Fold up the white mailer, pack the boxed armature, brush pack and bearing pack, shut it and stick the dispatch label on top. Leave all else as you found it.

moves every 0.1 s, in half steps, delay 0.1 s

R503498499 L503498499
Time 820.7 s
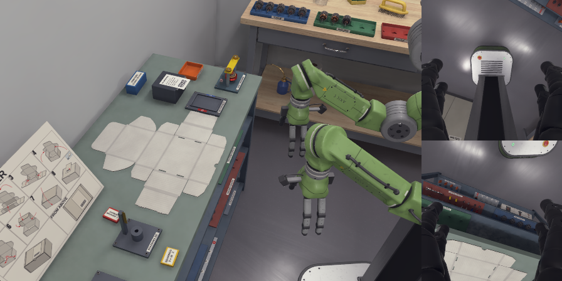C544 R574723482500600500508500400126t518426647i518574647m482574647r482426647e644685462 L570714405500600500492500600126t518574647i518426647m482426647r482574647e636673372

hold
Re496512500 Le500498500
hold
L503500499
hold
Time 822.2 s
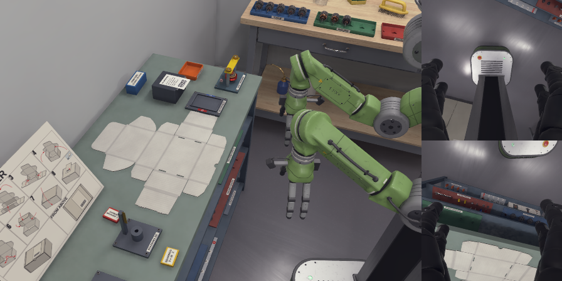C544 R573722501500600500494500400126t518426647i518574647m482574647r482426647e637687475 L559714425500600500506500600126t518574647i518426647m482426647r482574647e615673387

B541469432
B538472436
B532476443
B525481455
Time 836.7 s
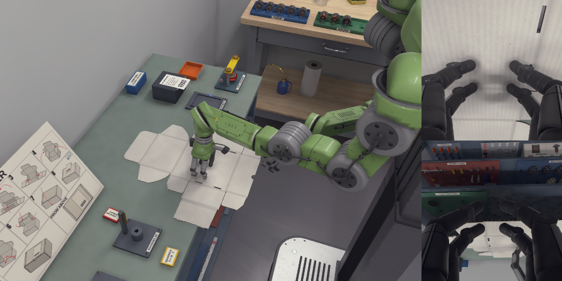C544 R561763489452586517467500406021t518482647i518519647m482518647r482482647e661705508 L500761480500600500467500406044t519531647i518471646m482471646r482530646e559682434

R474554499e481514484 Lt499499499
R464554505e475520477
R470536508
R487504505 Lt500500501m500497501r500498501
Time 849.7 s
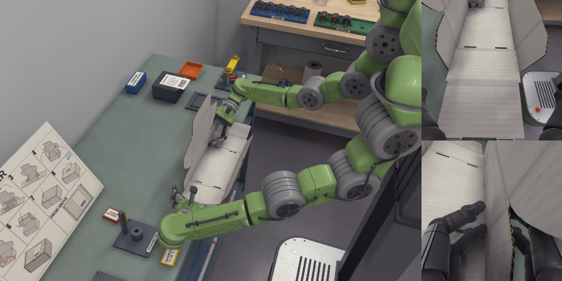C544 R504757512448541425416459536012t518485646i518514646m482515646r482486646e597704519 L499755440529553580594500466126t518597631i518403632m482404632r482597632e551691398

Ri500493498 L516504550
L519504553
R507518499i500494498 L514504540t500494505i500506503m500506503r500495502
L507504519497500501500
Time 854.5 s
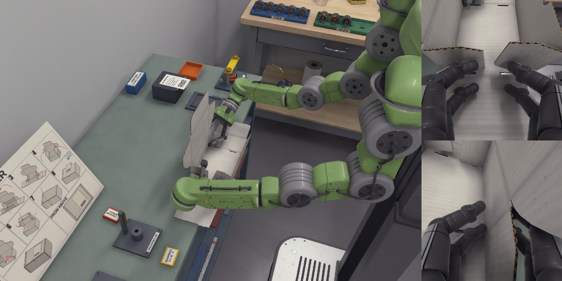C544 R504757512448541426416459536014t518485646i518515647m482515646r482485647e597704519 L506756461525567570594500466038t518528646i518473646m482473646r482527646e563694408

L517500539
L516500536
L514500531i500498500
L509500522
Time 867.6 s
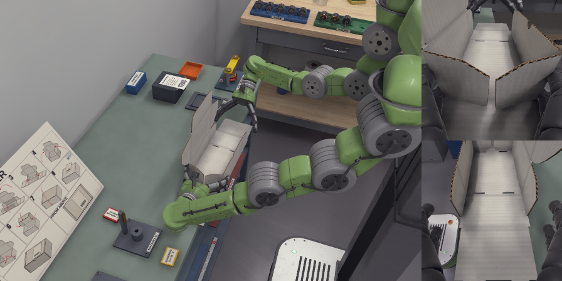C544 R531752531468553422407500538126t519417641i518582642m482582642r482417642e602697526 L504758469536529589592500462126t518574646i518427645m482426646r482573646e543694408

hold
R495500487
R490500473
R490498469 Lt500481505m500535507
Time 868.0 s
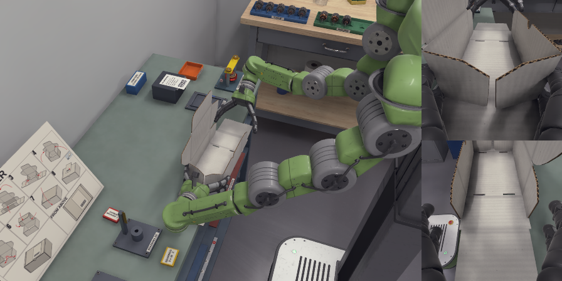C544 R530752529468553422407500538126t519417641i518582642m482582642r482417642e602697526 L504758469536529589592500462126t518574646i518427645m482426646r482573646e543694407

R492498470500502500500t500502502i500496502m500497502r500503502
R493500481501502498500t500504503i500494503m500495503r500506503
R499502493503500499500t500507504m500495503r500506503
R500502500504500500500t500505503i500496503m500495503r500505503
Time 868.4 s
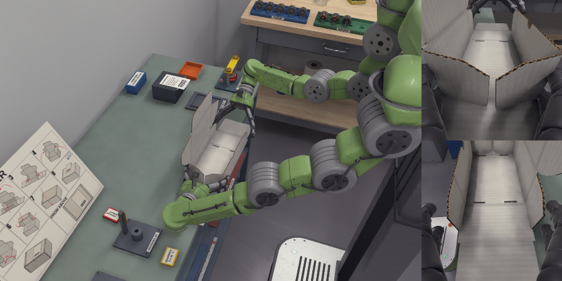C544 R528752524468554422408500538126t519421644i518578644m482578644r482422644e603698522 L504758469536529589592500462126t518573646i518427645m482426646r482574646e543694408

R500504500505500498500t500506502i500494502m500493502r500506502
R501504498505500498500t500508501i500495502m500495502r500504502
R501504498505500498500t500509501i500492501m500493501r500506501
R501504498504500497500t500507500i500503499m500494500r500506500
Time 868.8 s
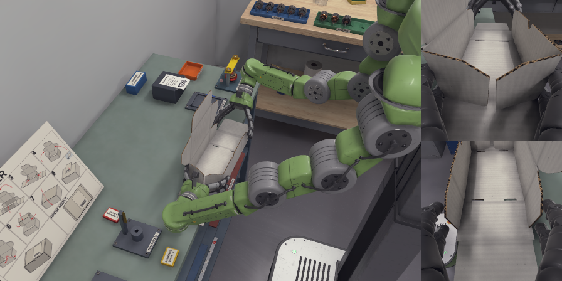C544 R528753524469558425408500538125t519431647i518573646m482572647r482428646e603699521 L504758469536529589593500462126t518573646i518427645m482427646r482574646e543694407

R501502498504500497500t500506500i500504499m500493500r500508500
R501502498505500498500t500503500m500495500
R501502498505500498500m500495500r500507500
R499502497505500498500t500495500i500501500m500495500
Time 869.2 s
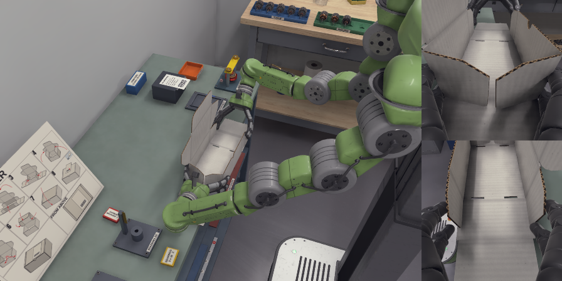C544 R528754524470561426408500538125t519436647i518577645m482564647r482437647e603699520 L504758469536529589593500462126t518573646i518427645m482426646r482574646e543694407

R498504499505500498500m500493500r500507500
R499504497505500498500m500501500
R499502497505500498500m500502500r500507500 Lt500482505m500536507r500464507
R500502496
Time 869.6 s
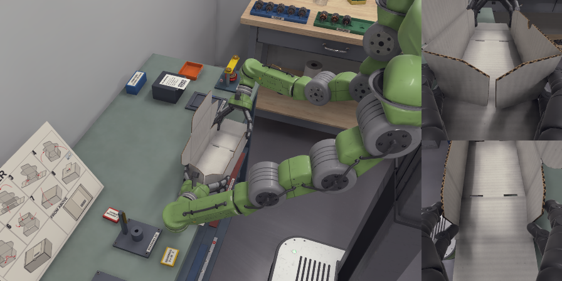C544 R527755524471564429408500538126t519431646i518578645m482562647r482443646e603699520 L504758469536529589593500462126t518573646i518427645m482427646r482574646e543694407

R500502496504500497500r500507500
R500504496505500498500t500507501i500491503m500492501r500506501
R500504496505500498500t500517503i500476507m500478502r500519501
R500504496505500498500t500527503i500460507m500462500r500534497
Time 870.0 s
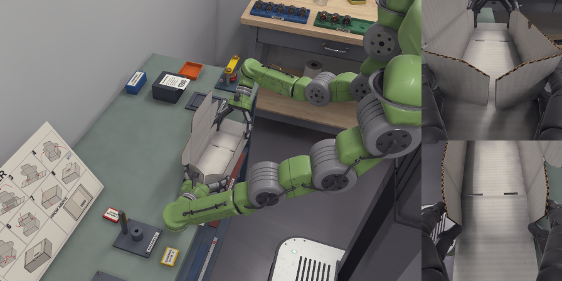C544 R527756523472566431408500538122t519435647i518573647m482560647r482449647e603699519 L504758469536529589593500462126t518573646i518427645m482427646r482574646e543694407

R498504495t500526501i500459504m500461497r500536494
R498504495504500500500t500528498i500454498m500461492r500537489
R498502495505500498500i500467497m500476494r500521494
R499500493t500523493i500469485m500474486r500525488
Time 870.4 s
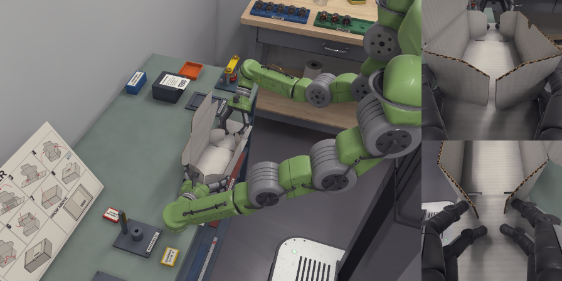C544 R527757523473569433408500538039t518468648i518523651m482510642r482493639e604700518 L503758469536529589593500462126t518573646i518427645m482426646r482573646e543694407

Rt500535487i500470480m500475488r500525491
R499500493t500525491i500483488m500484494r500518496
R497498492t500510497i500500499m500487496r500513498
R495498491t500500501i500508504m500492497r500504500
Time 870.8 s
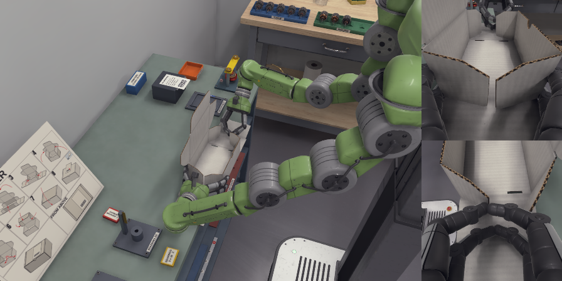C544 R526757522473570434408500538000t518491641i518503638m482509644r482499641e604700517 L503758469535529589593500463126t518573646i518427645m482426646r482573646e543694407

R495498491t500494504i500511507m500502501r500491503
R497498488t500486505i500516507m500512502r500480504
R496500485t500485505i500513505m500513502r500480504
R493498477496500503500t501487504
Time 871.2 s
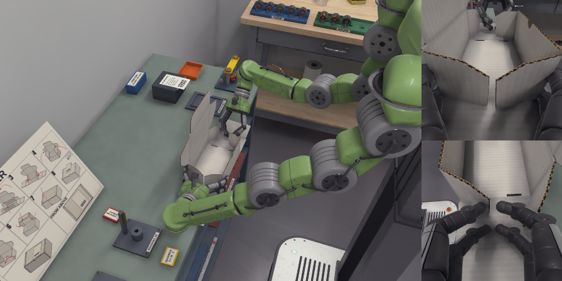C544 R525757520473570434407500538022t518480646i518518645m482518646r482484646e604700516 L503758468535529589593500463126t518573646i518427645m482426646r482573646e543694407

R489496468492500503500t501493502i500504501r500494501 Lt500483505i500529507r500463507
R484498459495502502500t501496501
R480498453t502499500
R479502446t502501500i500499500m500499500r500501500 Lt501477506i500532507m500532506r500467506
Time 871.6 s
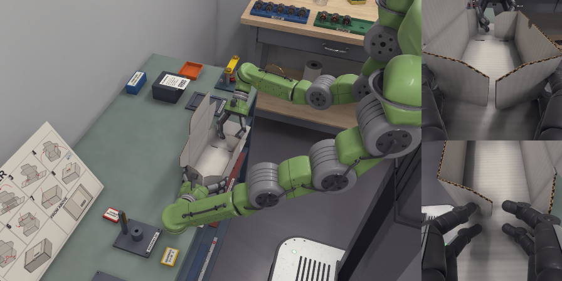C544 R523756515473567431407500537032t516473647i518522646m482523646r482478646e603700516 L503758467536529589593500463126t518574646i518426645m482426646r482573646e542694407

R479502446t502508498i500491497m500491497r500509497
R483500452t501513496i500483494m500483494r500517494
R487498458t501511496i500482493m500482493r500518493
R492500470t501503501i500493498m500493498r500507498
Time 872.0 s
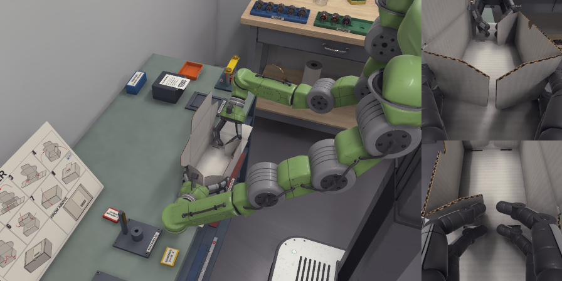C544 R519757506472567431407500538005t517489641i518511643m482511642r482489643e603701512 L504758467537529588592500462126t518574646i518427645m482427646r482574646e542694407

R495500482t501494504i500504502m500504502r500496502
R497500488t501483507i500517506m500516506r500484505
R498500486t501479507m500519506
Rt501481505m500516504
